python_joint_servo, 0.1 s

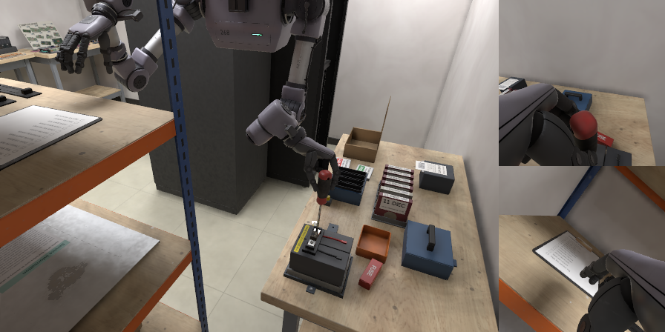R joints 38 23 123 -155 106 -170, 536 -223 543, 26 -2 -97, 96 5 26, 96, tips 15 -12 123, 26 105 124, 5 106 125, -16 106 122, -40 102 103. L joints 6 -4 100 -53 -100 122, 436 392 276, 43 29 -86, 55 -84 -1, 24, tips 15 -26 124, 22 -66 125, 5 -65 125, -12 -43 56, -28 -41 51. Torso joints 749. Base. Camera 1144 476 755, -79 -33 -52, -39 92 0
right.servo_j([0.668, 0.403, 2.145, -2.712, 1.858, -2.965])
right.gripper.move(0.096)
right.move_thumb(0.015, -0.012, 0.123)
right.move_index(0.026, 0.105, 0.124)
right.move_middle(0.005, 0.106, 0.125)
right.move_ring(-0.016, 0.106, 0.122)
right.move_little(-0.040, 0.102, 0.103)
left.servo_j([0.107, -0.074, 1.742, -0.921, -1.737, 2.123])
left.gripper.move(0.024)
left.move_thumb(0.015, -0.026, 0.124)
left.move_index(0.022, -0.066, 0.125)
left.move_middle(0.005, -0.065, 0.125)
left.move_ring(-0.012, -0.043, 0.056)
left.move_little(-0.028, -0.041, 0.051)
torso.move(0.749)
base.move(0.000, 0.000, 0.000)

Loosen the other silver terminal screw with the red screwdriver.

right.servo_j([0.669, 0.406, 2.146, -2.707, 1.860, -2.962])
left.servo_j([0.211, -0.080, 1.590, -0.940, -1.905, 2.314])
left.gripper.move(0.009)
left.move_thumb(0.019, -0.063, 0.109)
left.move_index(0.021, -0.046, 0.118)
left.move_middle(0.005, -0.046, 0.117)
left.move_little(-0.028, -0.041, 0.050)
